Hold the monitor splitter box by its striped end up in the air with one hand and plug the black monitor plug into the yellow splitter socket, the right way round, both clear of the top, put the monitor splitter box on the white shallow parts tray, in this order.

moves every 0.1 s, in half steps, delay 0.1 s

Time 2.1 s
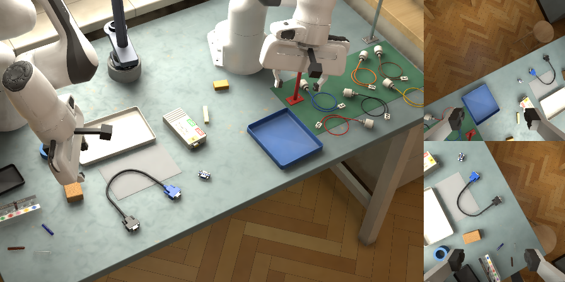C550 R446816500536593499503497400080e382707589 L569794543488589457402484493080e570715677

hold
R515496497501502494500 L493508500503498498500
R539490493502506489500 L481520501509492492500
R564486490505512482500 L465536505514486485500
R584482488506518477500 L451548510516482481500
R591486488506524474500 L438558516517478479500
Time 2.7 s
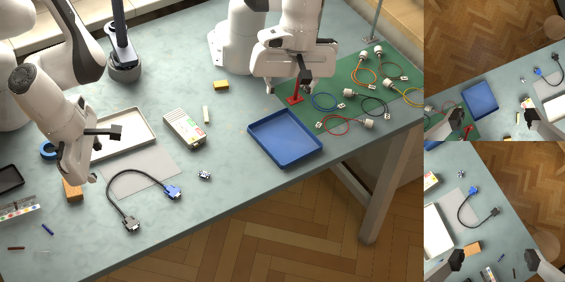C550 R456814498545589498496500400080e383708586 L563799544498593463402492484080e565712673

R590492489506528477500 L430560522513478476500
R579504491505530479500 L426560530510480476500
R571514494504532485476 L423558533507480475500
R558528499503534491500 L423558536504482478500
R544540501504536495500 L422556539501484480500
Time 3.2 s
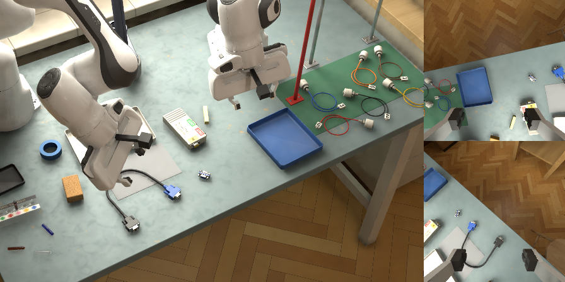C550 R478814496558580487469508405067e391710576 L543816551526593475408517464080e551708663

R527554503502536499500 L424554541498486480500
R513564505501534504500 L423554543495488482500
R499564506500530507500 L424554545493490486500
R491558504500524507500 L425554547491492487500
R485550503500518507500 L425552547488492489500
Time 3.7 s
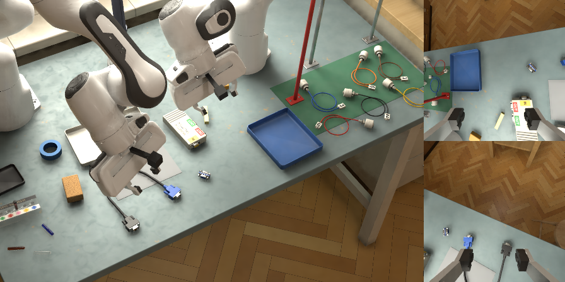C550 R482829497551581471441508419056e403716565 L523831563545586476418530452080e541707653

R485548506502514506500 L425554547484494491500
R485546506502512506500 L428556550482496495500
R482546505500512507500 L429556552483498500500
R477550506500512507500 L434558553480500506500
R472556505500512507500 L440562554476500514500
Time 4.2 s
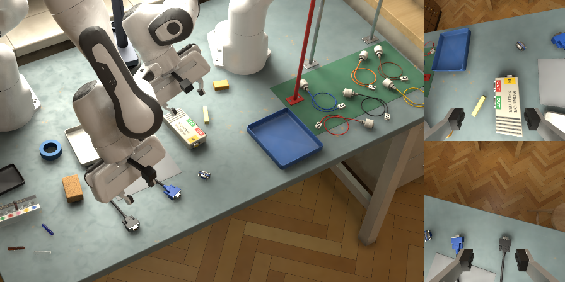C550 R478842498542584466431505428056e415721563 L503846577551578465422525443080e532709639

R466558504500514507500 L451556546478502518500
R467556506500514507500 L468544534484502519500
R471548503499510506500 L484530523488500518500
R480536502499506503500e532520519 L495520513493500515500
R486520500499504503500e521512517 L497510507
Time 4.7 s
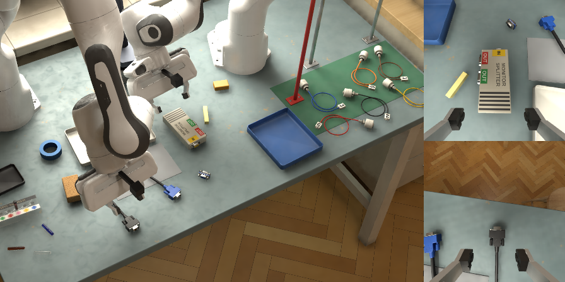C550 R470857499533586461423501436056e427728568 L494858587539578451420502440080e525713628

R494508502e510506508 L499504503499502503500
Re502502503
hold
hold
hold
R504518495 L504516492
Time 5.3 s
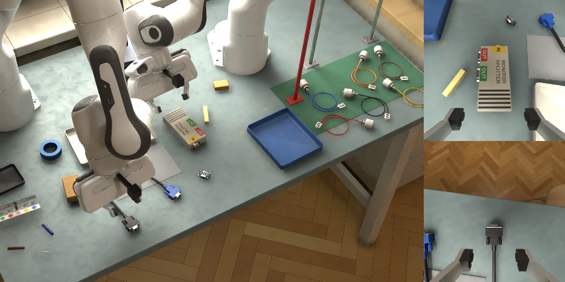C550 R469858499532586461422500437056e429730570 L494859588536579450419500441080e525714628

R508534490 L510532486
R506544488 L516542484
R511542488 L513540484
R508538490 L511534488
R505526494500500500487 L506524491500500500489
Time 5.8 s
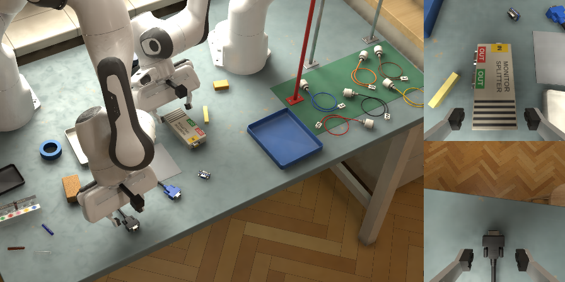C550 R470867497531587461422500437056e435736568 L496867584536579451419500441080e522719617

R502514496 L502514496
R502506499 L502508499
hold
hold
hold
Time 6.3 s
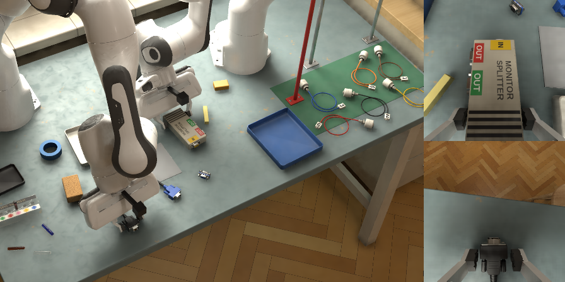C550 R471871496531587461422500437043e438739567 L497870583537579451419500441069e521722613

R500500500500500500460 L500500500500500500460
R500502500500500500460 L500500500500500500460
R500502500500500500490 L500500500500500500490
R500502500500500500490 L500500500500500500490
R500502500500500500490 L500500500500500500490
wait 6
R500476500 L500490500
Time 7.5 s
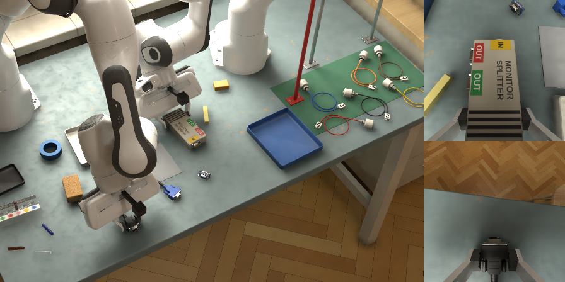C550 R471871496531587461422500437033e438739567 L497870583537579451419500441060e521722613

R501448502500498500500 L501476497
R506420501497486499500 L503464491498506497500
R508408502494472502500 L504458488498512494500
R511408502492460503500 L503454483497516492500
R515418504492454503500 L505454479496516491500
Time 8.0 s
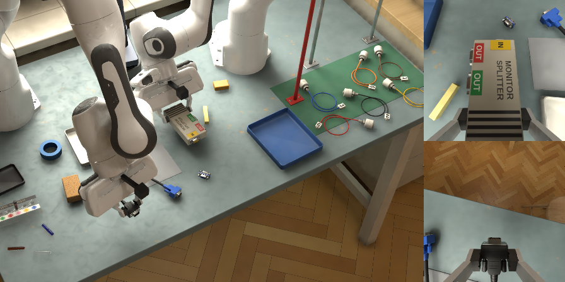C550 R472856496535586462430498429033e427729568 L497864581536578448417501445060e524717620

R518428505492454503500 L507458478496516491500
R518436505491454504500 L506458477497514492500
R519442506489454502500 L506458474497514492500
R522442507489452502500 L506460474497514492500
R525444507489448502500 L508462473497514492500
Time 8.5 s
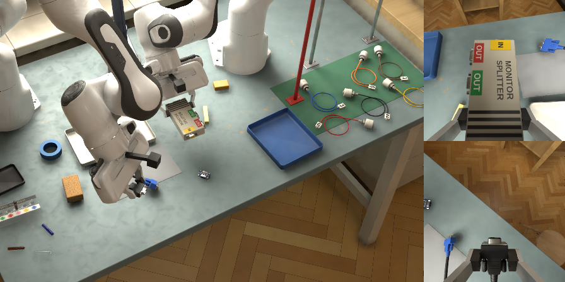C550 R476837498547585474467489406033e409717568 L499852575533574441409507458060e529712632

R526448509489448502500 L507460471495514493500
R524452510489448502500 L507460471495512493500
R525458512489446502500 L507462471497512492500
R525464512489446502500 L507464468497514492500
R526468513489448502500 L507464468495514493500
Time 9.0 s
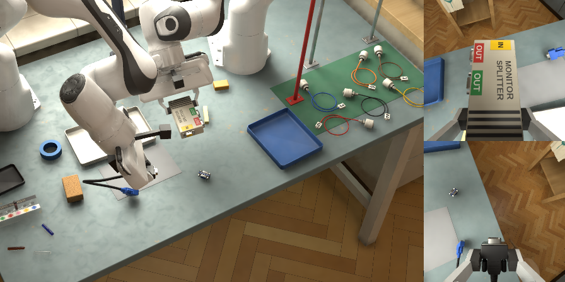C550 R484822501553584493522478405033e400712572 L501841567529570434405513472060e534709641

R525472515489448502500 L507464468495512493500
R525476515491448504500 L504464468497514492500
R522480514491448504500 L504466468497514492500
R520486515489448502500 L506466467495514493500
R520490518491448501500 L507466464495516493500
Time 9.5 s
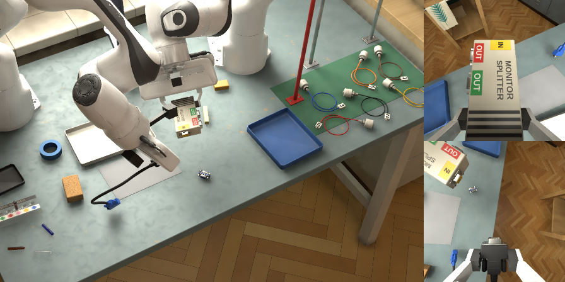C550 R491816505549587511566471431033e398712572 L502831558525566429403519484060e537708646

R518490519491448504500 L505468462497518492500
R515492519491448504500 L504470463496518491500
R513498518489448502500 L502474464496518491500
R507502517492456503500 L501480470496516491500
R505500514494466502500 L500488476497514492500
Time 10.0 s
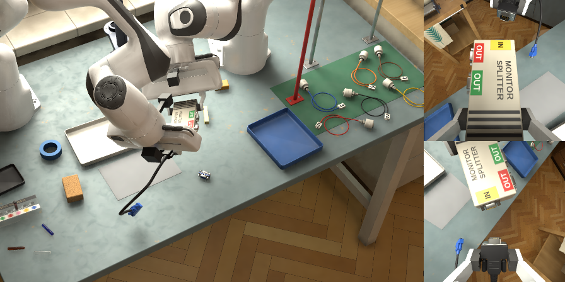C550 R495814510538589524591469474033e401713571 L503823548517562423404527501060e538708648

R502500511496474501500 L499492484497510495500
R500500507497482502500 L499496491498506497500
R499500503498492501500 L499496496499504498500
R501500502 L499498498
R500500500500500500500
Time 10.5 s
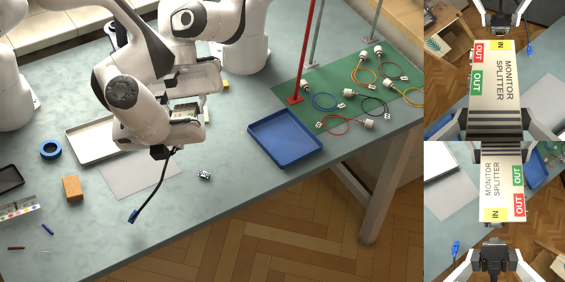C550 R495814512532591528595469492033e402714570 L503822545514560421405531507060e539708646

R500500500
hold
hold
hold
hold
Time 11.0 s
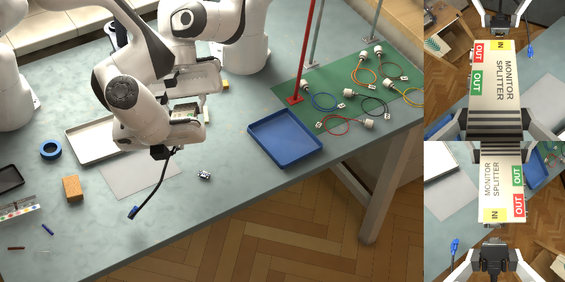C550 R496814512532591528595469492033e402714570 L503822545514560421405531507060e539708646

hold
hold
hold
hold
hold
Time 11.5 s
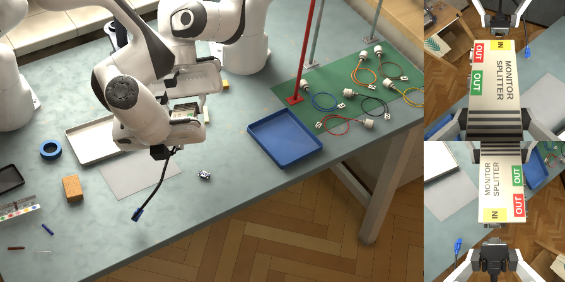C550 R496814512532591528595469492033e402714570 L503822545514560421405531507060e539708646

hold
hold
hold
hold
hold
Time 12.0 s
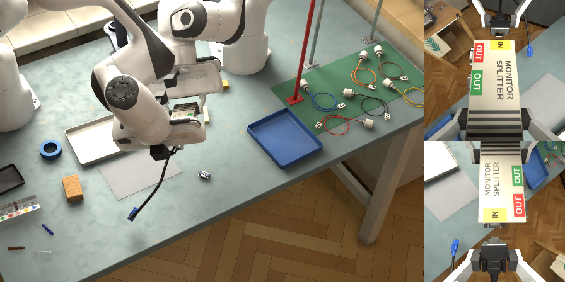C550 R496814512532591528595469492033e402714570 L503822545514560421405531507060e539708646

hold
hold
hold
R501500504498498501500
R502502511
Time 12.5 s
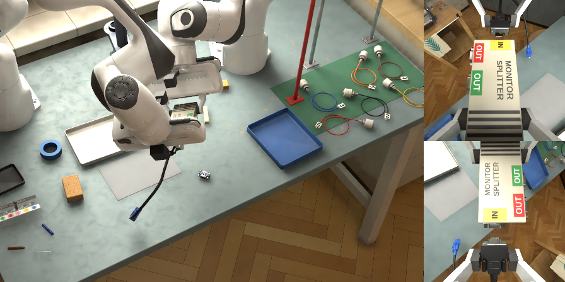C550 R495814512532591528595469492033e402714570 L503822545514560421405531507060e539708646

R502502513499496498500
R501502512
R500500510
R501500509
R502500506
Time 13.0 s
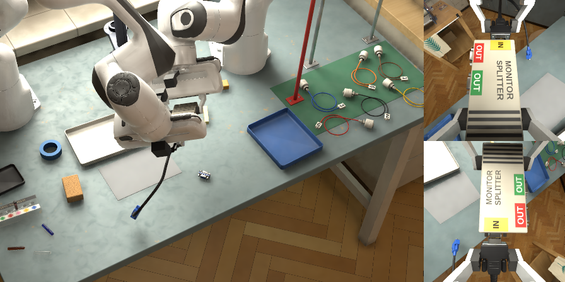C550 R496815515532591528595469494033e401713571 L503822545513560421405531508060e539708646

R501502509
R502502511 L501498497
R502502511 L501498494
R502502511501498502500
hold
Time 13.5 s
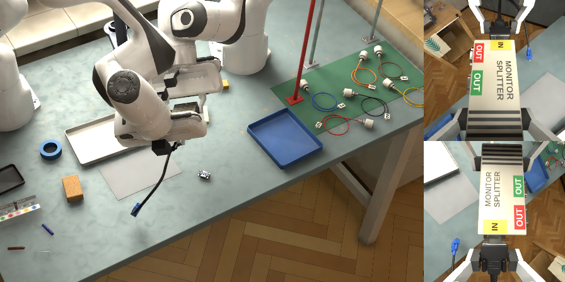C550 R496815516532591527595469494033e401713571 L503822545513560421405531508060e539708646

hold
R501502509
hold
hold
hold
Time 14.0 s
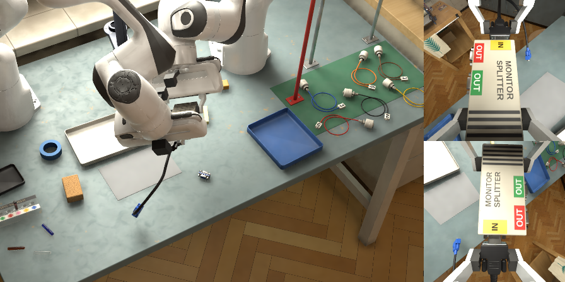C550 R496815516531591527595469495033e401713571 L503822545513560421405531508060e539708646

hold
hold
hold
hold
hold
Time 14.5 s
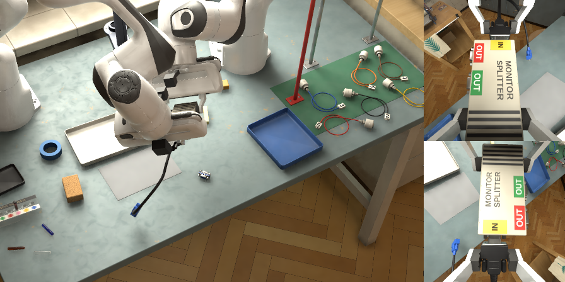C550 R496815516531591527595469495033e401713571 L503822545513560421405531508060e539708646

R502502511 L500498490
R504502512503498501500 L499498488498500501500
R504504517 L500496486
R504504519504498499500 L500496486
R505504521 L499496484
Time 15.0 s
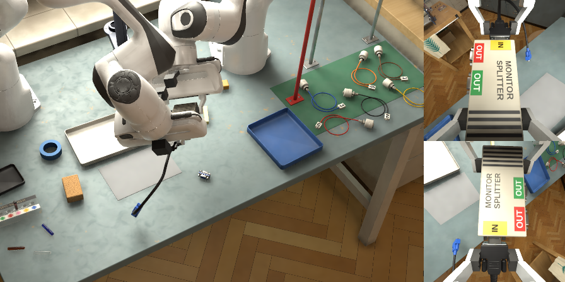C550 R496815516531591527595469494033e401713571 L503822545512560421405530508060e539708646

R506506523 L500496483
hold
hold
hold
hold
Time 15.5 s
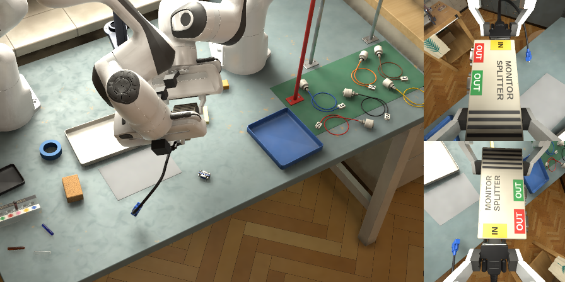C550 R496815516532591528595469494033e401713571 L503822544512560421405530508060e539708645

hold
hold
R503504515 L500498490
R504502509 L501498497
R502502503 L502498499
R501500497 L500498500
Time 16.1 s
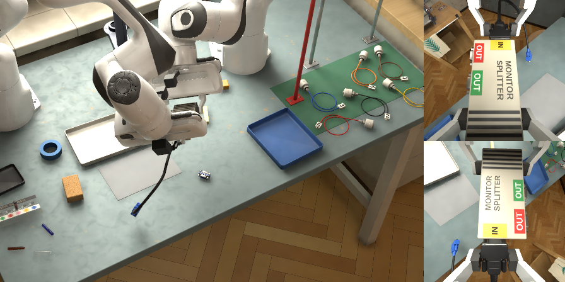C550 R496815517532590529595469495033e401713571 L503822545513560421405530508060e539708646

R499500496 L500500500
hold
hold
L499498503
hold
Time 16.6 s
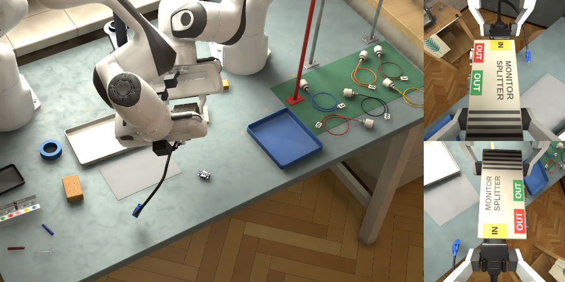C550 R496815516531590530595469495033e402713571 L503822544513560421405530508060e539708645

L499498503500500500500
R499498496500500500527
hold
hold
R499500498
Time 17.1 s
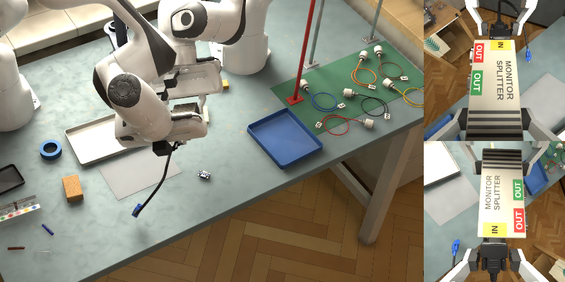C550 R496815516531590530595469495046e402713571 L503822545513561422405530508060e539708646

L500498500
hold
R500496500
R491480494
R481460484500502500500
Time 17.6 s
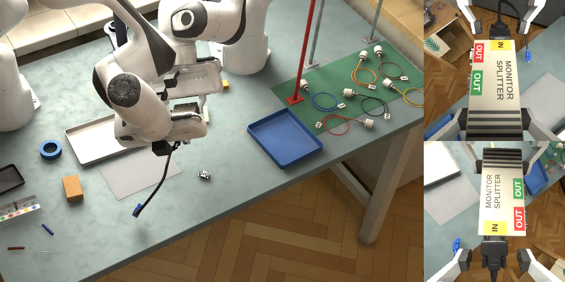C550 R496815516531590530595469495060e401713571 L503822545513561422405530508060e539708646

R463442472500510500500
R449438465503516501500 L500496500497498499500
R437442458506522498500 L498488501497490502500
R429452457507528500500 L497478502496480505500
R423460456507530500500 L491466501495468506500
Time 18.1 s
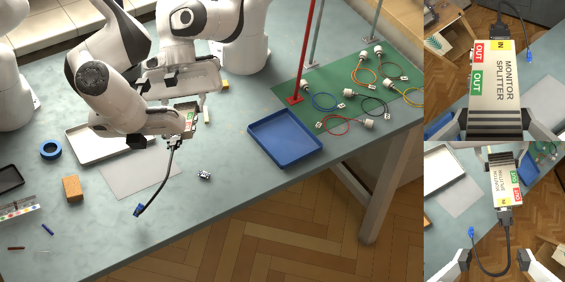C550 R483800507536589527593468481060e391710575 L503820545517560422404529502060e539708647

R420466455506528498500 L485460503495458506500
R419470456506528498500 L475456505494452509500
R422468457506526498500 L465458509494450509500
R432472462504524499500 L457462512494450509500
R445476470503520501500 L450466512494450509500
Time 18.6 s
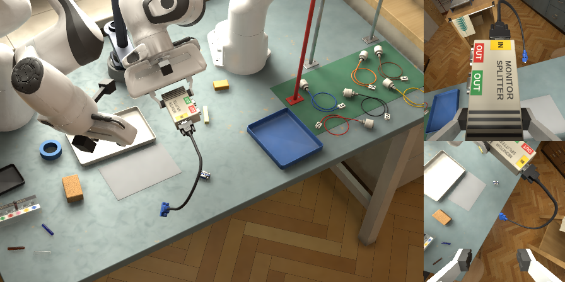C550 R461790495544587521583469455060e379708580 L497810546544560433411521461060e537708651

R461482478503514501500 L444470514493450507500
R474486484503508501500 L438474516493450507500
R490492492 L434478514493450507500
R496498498500502500500 L430482515494450509500
L430488515493450507500
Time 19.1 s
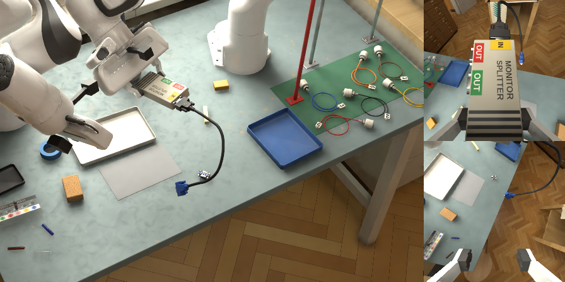C550 R454786491546587519579470446060e375708583 L483803550564562454435512425060e530710639

L428492516495450506500
L428498516495450506500
L428502516495450506500e447546437
L431508513495450506500
L433512512493450507500
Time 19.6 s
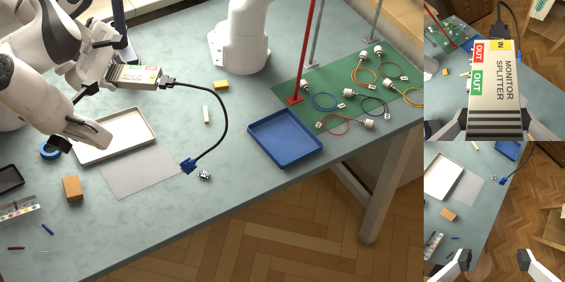C550 R453787491546587518578470446060e375707583 L461802556573567489482504402060e517719620

L438518512493450507500
L443522513496450508500
L449528511496450508500
L454532510496450508500
L461538507496450508500
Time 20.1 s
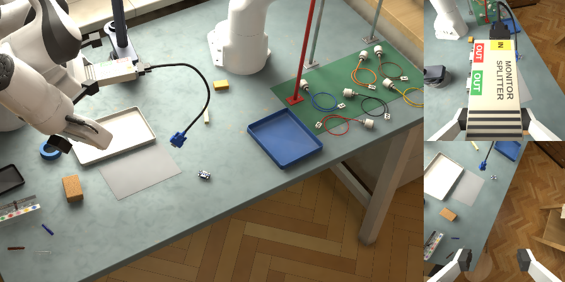C550 R453787491546587518578470446060e375707583 L445807560565573520530499405060e506732609

L471542503496450508500
L480550502496452508500
L488562501496460508500
L497580499497476507500
L502594499
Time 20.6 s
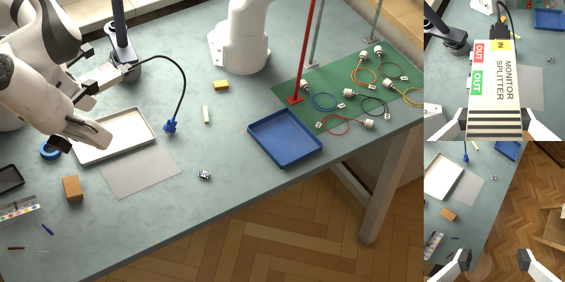C550 R453787491546587518578470446060e375707583 L438821562546579541566499425060e505738603

L502600499
L502602499
L503602498
L503598498
L501586497
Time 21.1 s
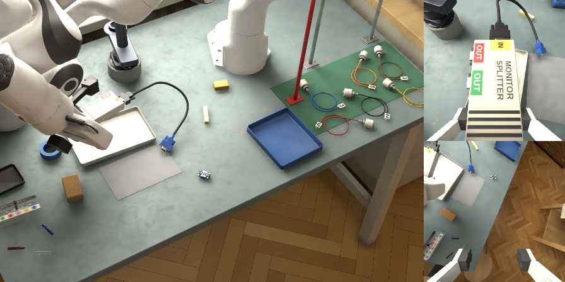C550 R454787491546587518578470446060e375708583 L439848562545579541567500426060e502746597

L500570500
L502550499
L502534499
L501516497
L500504500
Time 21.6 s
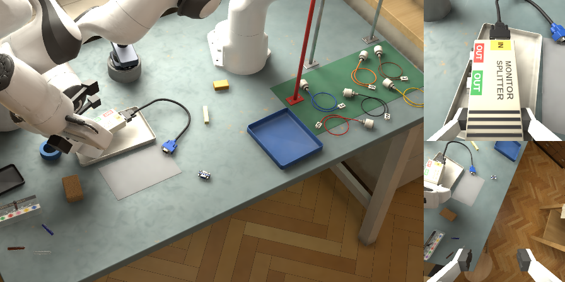C550 R453787491546587518578470446060e375707583 L439863561545579541567500426060e499755594

hold
L500498500502500499500
hold
hold
hold
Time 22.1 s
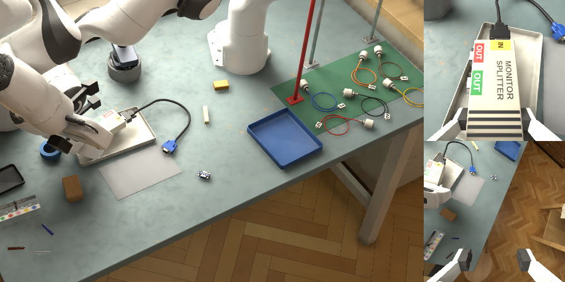C550 R454787491546587518578470446060e375708583 L439864561545579541567500426060e499756594

L500510500
L499522498501500497500
L500526500
L497520499
L499514498
L500510500
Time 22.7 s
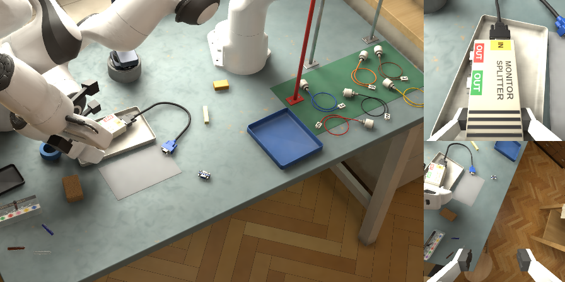C550 R454787491546587518578470446060e375708583 L439868561546579542568499426060e498759593

hold
hold
L500504500500500500514
hold
hold
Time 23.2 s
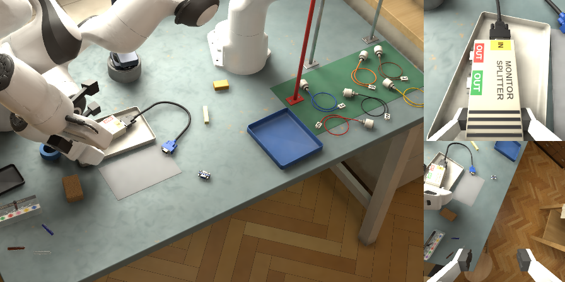C550 R454787491546587518578470446060e375708583 L438870561546579542568500426065e497760593

L501500502
L500496500
L501482502
L505464504
L506442505
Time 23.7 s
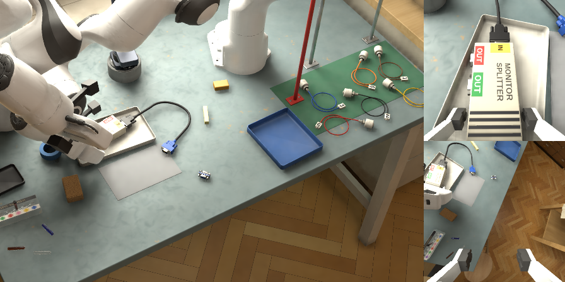C550 R454787491546587518578470446060e375708583 L439868561546578542567500426074e498759593

L507430507
L506432505
L508446504
L505462504
L502474503
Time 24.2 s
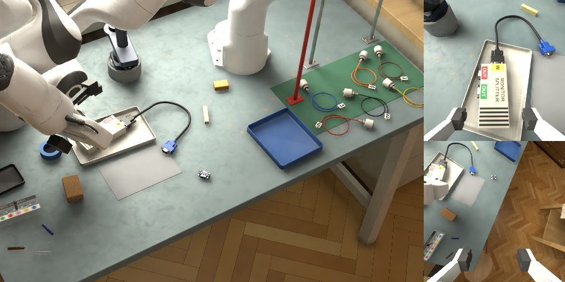C550 R453787491546587518578470446060e375708583 L441851563546579541567500426074e502748596

L501488502
hold
hold
hold
hold
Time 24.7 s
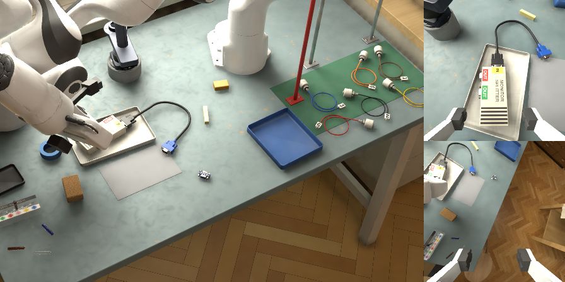C550 R454787491546587518578470446060e375708583 L441849563546579542568500426074e503746597

hold
hold
hold
hold
